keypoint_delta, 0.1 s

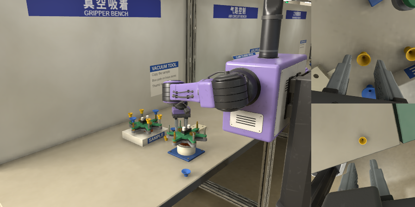R 647 389 1476, 0 100 0, 81 0 58, 24. L 125 533 1288, 0 100 0, -100 0 -6, 40. Base. Camera 585, -1 29 96, 100 3 0

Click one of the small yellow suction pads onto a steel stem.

R500500500 L499505500500499500500499501 B500500500
